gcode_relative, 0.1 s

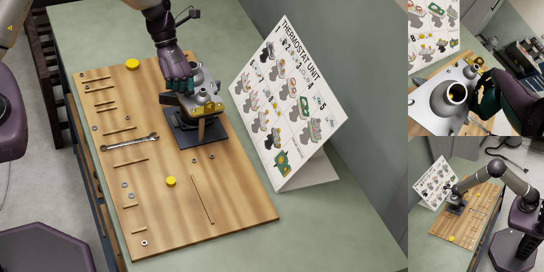R 563 28 987, 0 0 -100, 18 -98 0, 5, tips 18 33 106, 18 61 108, 6 45 63, -10 43 56, -22 42 51. Base. Camera 175 -1045 2104, 26 61 -75, 94 -35 5

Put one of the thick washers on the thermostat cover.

G91 G1 X0.1 Y-0.2 Z-2.7 A0.0 B0.0 C0.0 S0.0
